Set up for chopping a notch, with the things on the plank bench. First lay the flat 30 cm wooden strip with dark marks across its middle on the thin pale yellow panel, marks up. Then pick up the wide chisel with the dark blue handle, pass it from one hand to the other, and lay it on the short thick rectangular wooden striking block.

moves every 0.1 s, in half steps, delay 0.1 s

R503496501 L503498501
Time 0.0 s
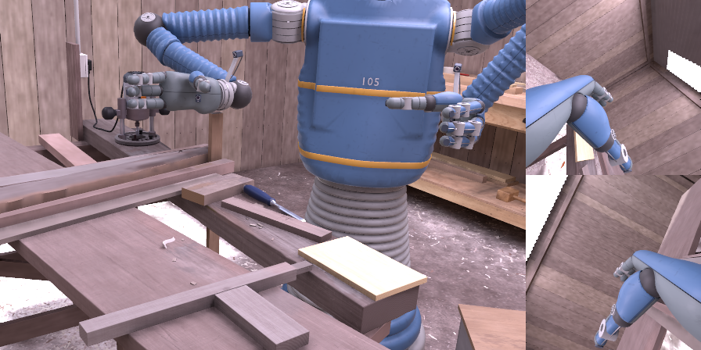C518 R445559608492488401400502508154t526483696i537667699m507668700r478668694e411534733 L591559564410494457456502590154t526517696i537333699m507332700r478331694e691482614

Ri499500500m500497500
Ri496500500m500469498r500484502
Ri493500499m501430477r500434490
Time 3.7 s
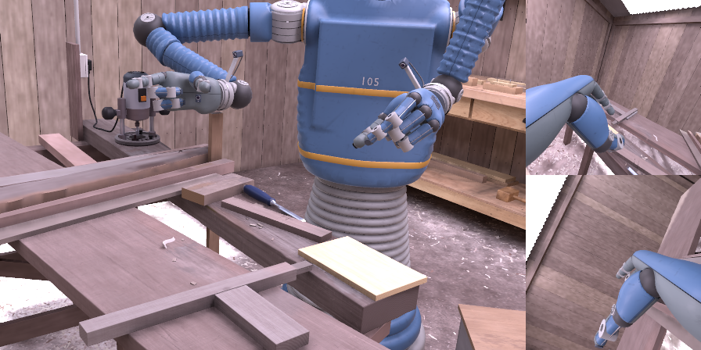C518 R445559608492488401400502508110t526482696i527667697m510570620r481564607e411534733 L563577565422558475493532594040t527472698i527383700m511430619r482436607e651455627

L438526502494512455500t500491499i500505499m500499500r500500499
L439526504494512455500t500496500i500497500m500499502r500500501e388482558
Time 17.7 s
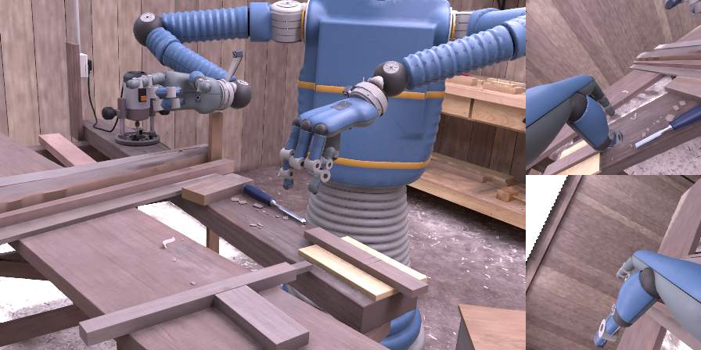C518 R445559608492488401400502508110t526482696i527667697m510570620r481564607e411534733 L527601559475596488577528557029t526463698i527386700m511430619r482435606e673511604

L445522606544506507500e441490499
L445524601544506505500e430490499
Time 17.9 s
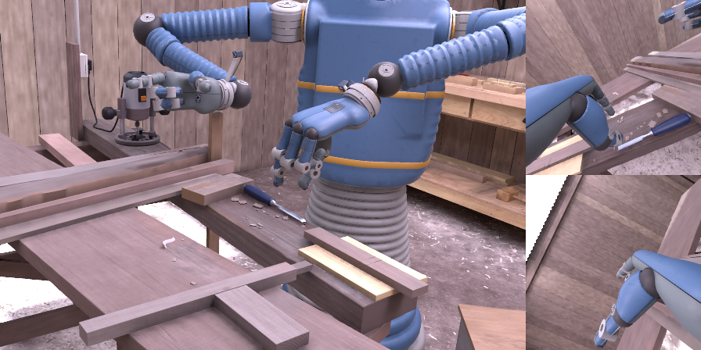C518 R445559608492488401400502508110t526482696i527667697m510570620r481564607e411534733 L522603569471596501577523559029t526463698i527386700m511430619r482435606e671510604

L450524593542506502500e433498500
L457524579537506500500e439512500
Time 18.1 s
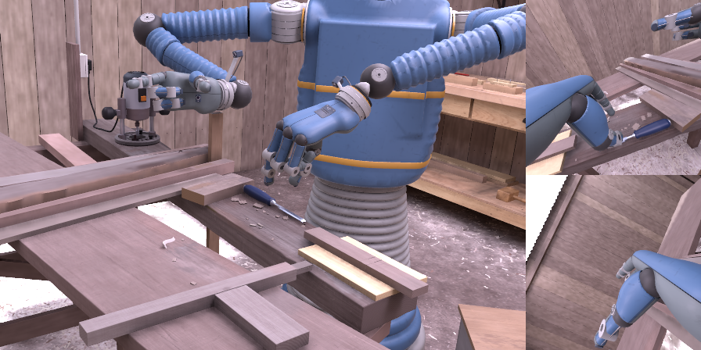C518 R445559608492488401400502508110t526482696i527667697m510570620r481564607e411534733 L517605578470595514578516560029t526463698i527386700m511430619r482435606e666509604

L465522567532506499500
L472518553524504501500
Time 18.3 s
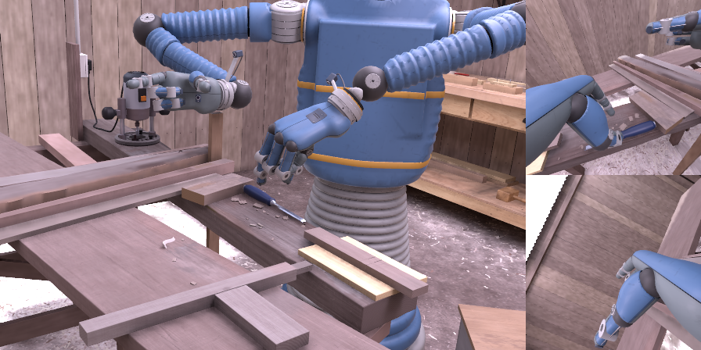C518 R445559608492488401400502508110t526482696i527667697m510570620r481564607e411534733 L513608585471593525579509560029t526463698i527386700m511430619r482435606e661509604

L480512541518502501500
L488504527511500500500
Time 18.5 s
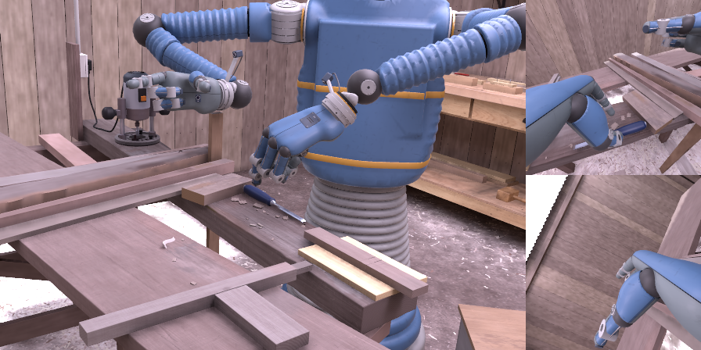C518 R445559608492488401400502508110t526482696i527667697m510570620r481564607e411534733 L510609591472590533580503560029t526463698i527386700m511430619r482435606e658513604

hold
hold
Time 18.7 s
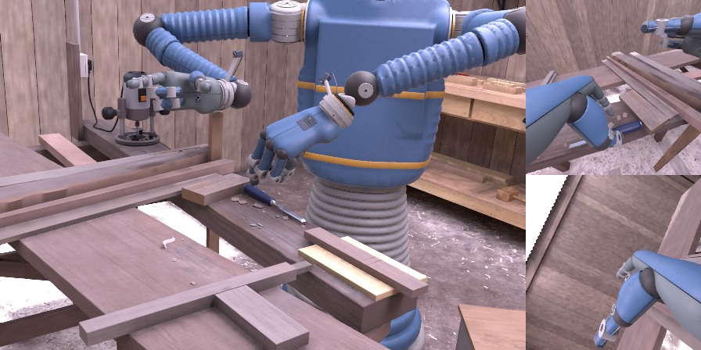C518 R445559608492488401400502508110t526482696i527667697m510570620r481564607e411534733 L509610592472590535580502560029t526463698i527386700m511430619r482435606e658514604

L503498503
hold
hold
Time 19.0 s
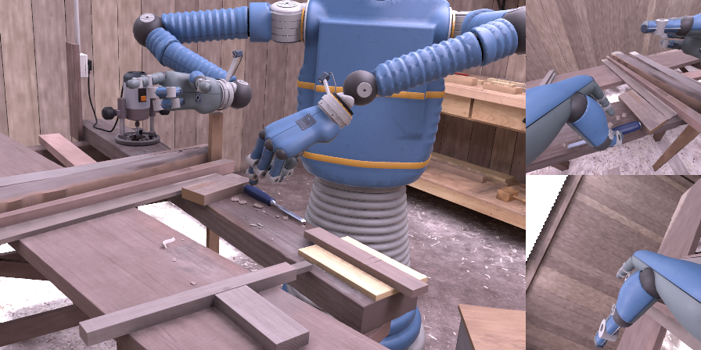C518 R445559608492488401400502508110t526482696i527667697m510570620r481564607e411534733 L509610593472590535580501560029t526463698i527386700m511430619r482435606e657514604

hold
hold
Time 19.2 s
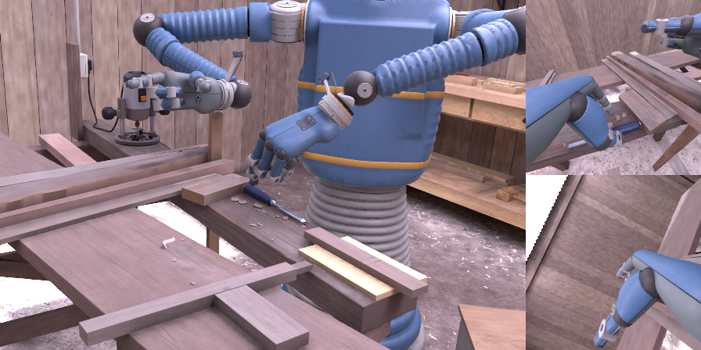C518 R445559608492488401400502508110t526482696i527667697m510570620r481564607e411534733 L509610593472589535580502560029t526463698i527386700m511430619r482435606e657514604

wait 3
L502500504i500502499
L496516510t501496500i501506500
L491534515
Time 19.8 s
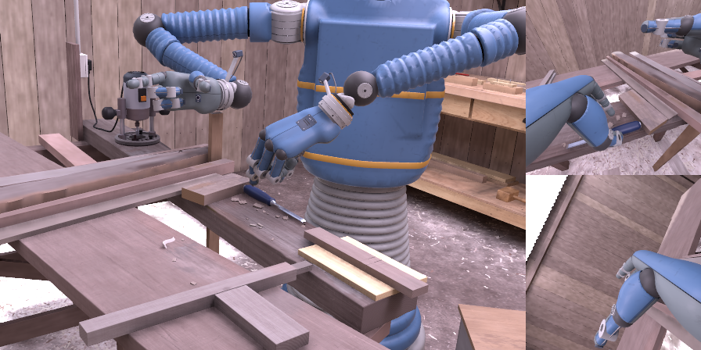C518 R445559608492488401400502508110t526482696i527667697m510570620r481564607e411534733 L509611593472589535580502560028t526463698i527388700m511430619r482435606e657514604

L492548517t500496500
L496550510t500499500i500502499
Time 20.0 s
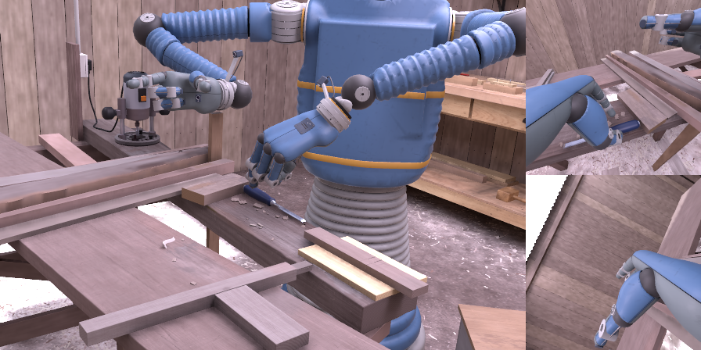C518 R445559608492488401400502508110t526482696i527667697m510570620r481564607e411534733 L508615594473590535580501560023t527459698i528391700m511430619r482435606e655516604

L500544504t501492499i501509498m500500497r500500497
L503536503t500499500i500502500m499500500r500500501
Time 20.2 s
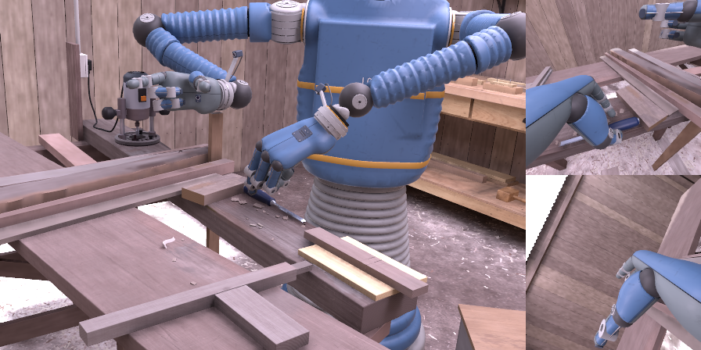C518 R445559608492488401400502508110t526482696i527667697m510570620r481564607e411534733 L508619594472589535580501560020t527458698i528394699m511430619r482435606e654519604

L503522503t500494499i500507499m500500498r500500498
Lt499503501i499496501m500500502r500500502
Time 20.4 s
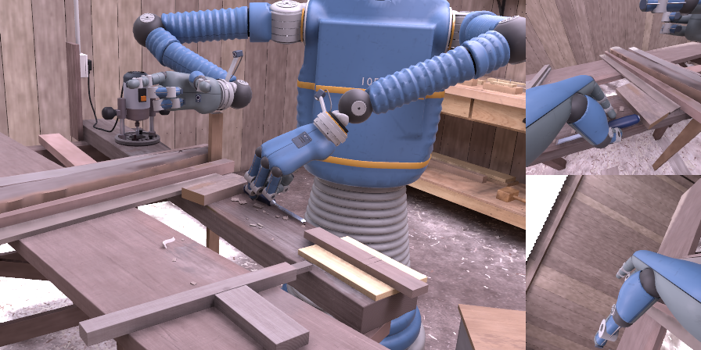C518 R445559608492488401400502508110t526482696i527667697m510570620r481564607e411534733 L508622595472589535580501560017t527456697i529396699m511430618r482435605e654520604

hold
hold
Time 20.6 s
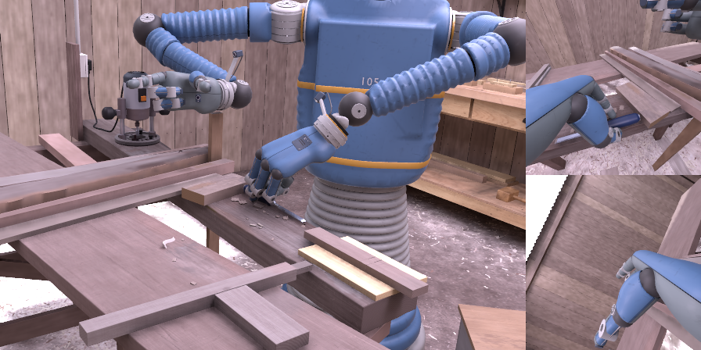C518 R445559608492488401400502508110t526482696i527667697m510570620r481564607e411534733 L508622594472589535580502560017t527456698i528396699m511430618r482435606e654521604

Lt500501500
hold
hold
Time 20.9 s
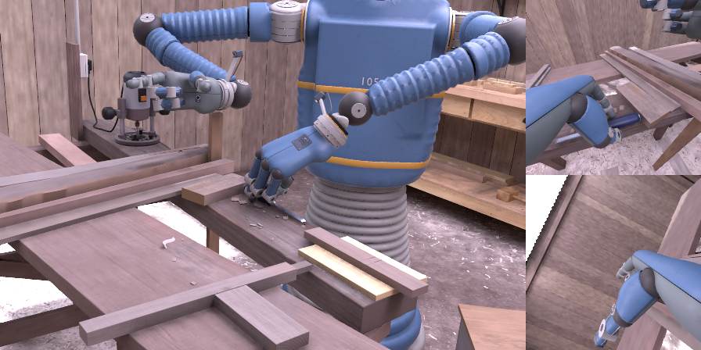C518 R445559608492488401400502508110t526482696i527667697m510570620r481564607e411534733 L508622594472589535580502560020t526458698i528393700m511430620r482435607e653520604

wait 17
R496486484503498501500t500506502i500486502 Lt500495500i500505500
R490476467508496503500t500511502i500481502
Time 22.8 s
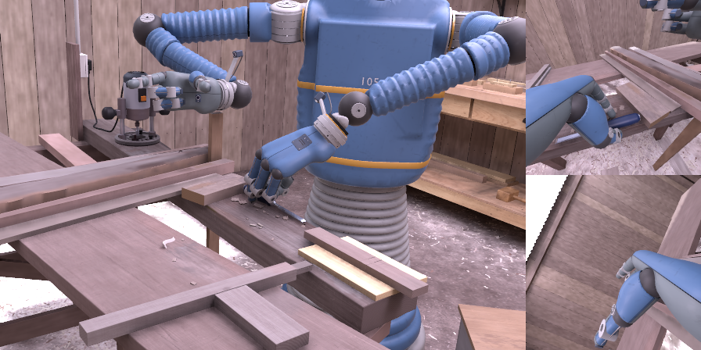C518 R445559608492488401400502508110t526482696i527666698m510570620r481564607e411534733 L508622594472589535580502560020t526458698i528393700m511430620r482435607e653520604

R485454443513494505500t500511501i500483501 Lt500495500i500505500
R484436433523490508500t500512500i500487500 Lt500496500i501505500
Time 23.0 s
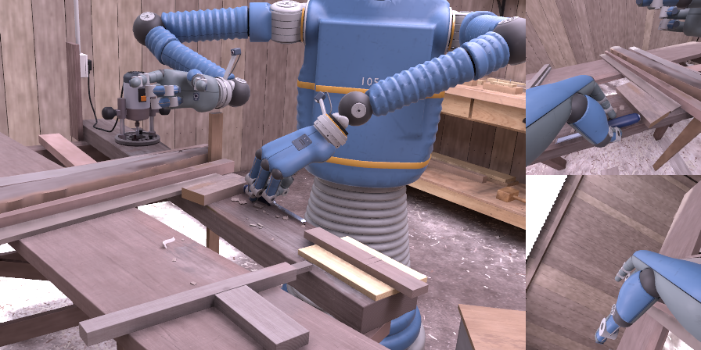C518 R443558604493490401400501507094t527491698i527650700m510570620r481564607e411533733 L508622594472590535580502560014t526453698i528397700m511430620r482435607e653520604

R490416430530486509500t500510499i500487500 Lt500496500i501505500
R498404440537482510500t500512500i500487500 Lt500496500i501505500
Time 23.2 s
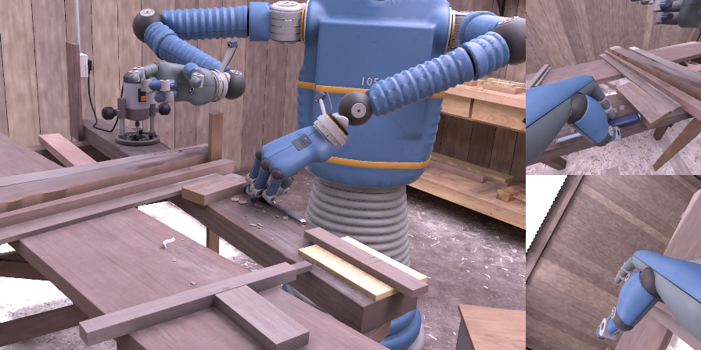C518 R442553598496496400400499504083t527497698i527643700m510570620r481564607e411531734 L508622594472589535580502560011t527452698i529399700m511430620r482435607e653520604

R512408456540480511500t500513500i500487500 Lt500497499i500504499
R522416471540480513500t500513500i500487500 Lt501489497i502512496m500500496r500500496
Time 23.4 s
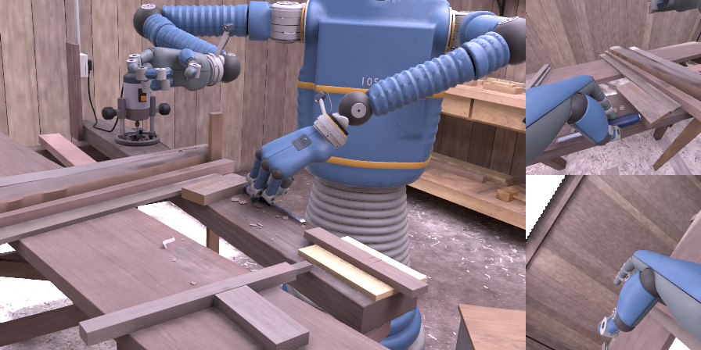C518 R442546592501507400400496498072t527505698i527635700m510570620r481564607e411527738 L508622594472589535580501560010t527451698i529400701m511430620r482435607e653520604

R532432482540480513500t500512500i500488500 Lt502481494i503519493m500501495r500500495
R539446490539480514500t500511500i500488500 Lt502478493i503521493m500501495r500500495
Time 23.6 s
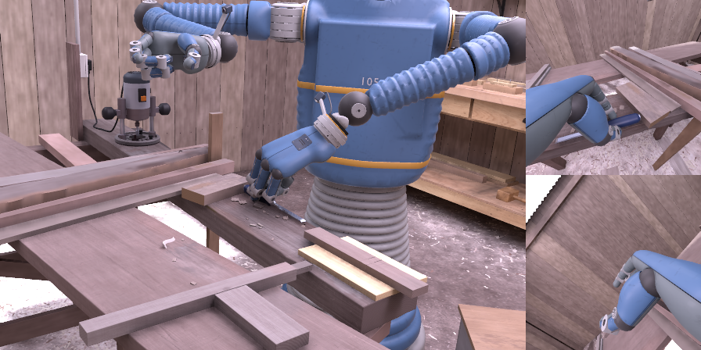C518 R444540590507519402401493492059t527513698i527626700m510570620r481564607e410524742 L508622594472589535580501560009t527450698i529402700m511430618r482435604e653520604

R546462496539480514500t500511500i500489500 Lt502478493m500500495r500500495
R550476500537480515500t499510500i500490500 Lm500500495r500500495
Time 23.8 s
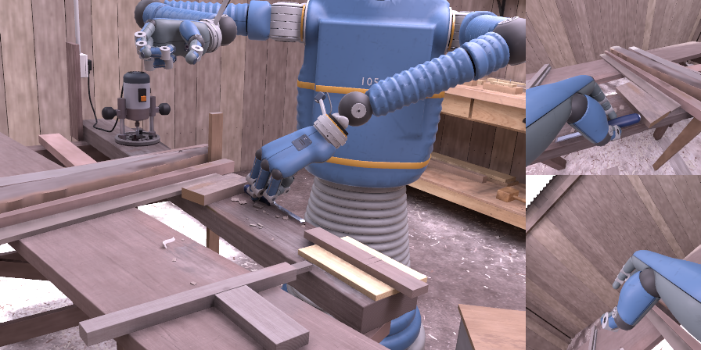C518 R448537589512534407402490484046t527521698i527618700m510570620r481564607e410521744 L508623594472589535580501560007t526449697i529402699m511430614r482435601e653520604

R556494504536480513500t500510500i500496500 Lt502479494m500500495r500499495
R560510507538480512500t500510500i500496500 Lm500500495r500499496
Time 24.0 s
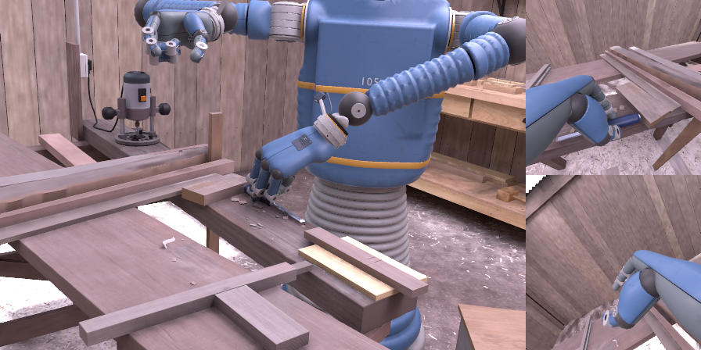C518 R451536589515543411403489479040t526526698i527614700m510570620r481564607e410521743 L508623594472589535580501560007t526449697i529402700m511430611r482435598e653520604

R562528508538478512500t500511500i500498500 Lm500500495r500499496
R563544510538478512500t500504499i500493499m500500499r500500499 Lm500500495r500499496
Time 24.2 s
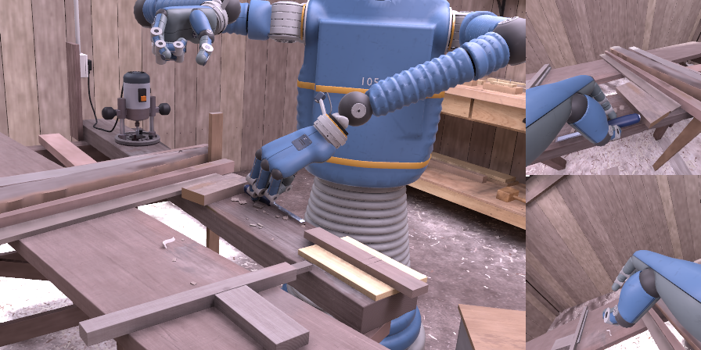C518 R457538590518553417405489472033t527532698i527613700m510570620r481564607e410519741 L508622594472589535580501560007t526449697i529402700m511430608r482434595e653520604

R564562512538480512500t500503500i500499500m500501500r501500500 Lm500500495r500499496
R566574513538480512500t500505499i500495499m500500499r500500499e504494444 L502494504
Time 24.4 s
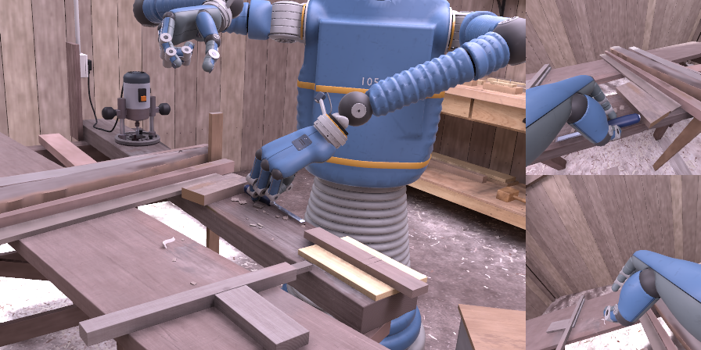C518 R462543591521563425407489464028t526536697i528610699m510570619r481564606e411518738 L508622594472589535580502560007t526449697i529402700m511430605r482434593e653520604

R569582514540480513500t501513498i501490498m500500496r500501496e505494435 L503476503t503479494m500498497r499498498
R570588512540480513500t500501500i500499500m500500501r499500500e506496428 L503452503
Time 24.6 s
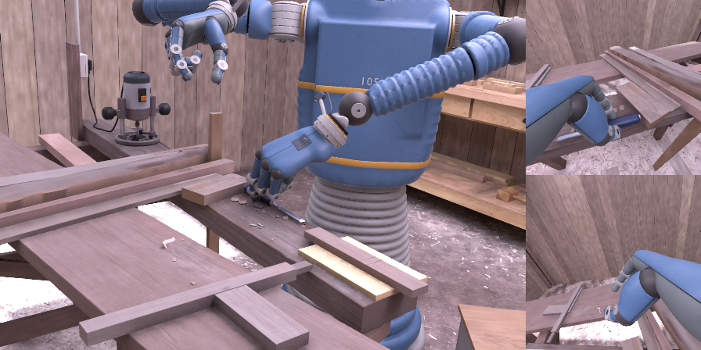C518 R467550592523571434410490458025t526539697i528609699m511570619r482564606e411517734 L508622594472590535580502560007t526449697i529402700m511430603r482433591e653520604

R572592511540480511500t500504500i500496500m500500499r500500498e511496419 L503428503
R570594507535482511500t499494502i499507502m500501503r500500503 L500414500
